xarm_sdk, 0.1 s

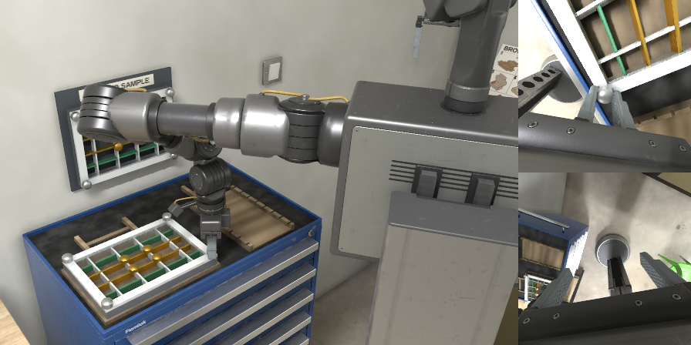R 489 11 497, 0 0 -100, 0 -100 0, 110. L 184 479 47, 0 0 -100, 95 32 0, 24. Base. Camera -797 114 850, 85 22 -49, 26 -96 3
right.set_servo_cartesian([488.7, 10.9, 497.0, -179.9, 0.0, -0.1])
right.set_gripper_position(850)
left.set_servo_cartesian([183.9, 479.4, 47.1, -179.8, 0.2, 108.8])
left.set_gripper_position(185)
base.move(0.0, 0.0, 0.0)

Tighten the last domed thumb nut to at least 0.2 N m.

right.set_servo_cartesian([488.5, 11.7, 497.0, -179.9, 0.0, -0.1])
left.set_servo_cartesian([184.5, 482.0, 46.9, -179.8, 0.2, 79.3])
left.set_gripper_position(2)
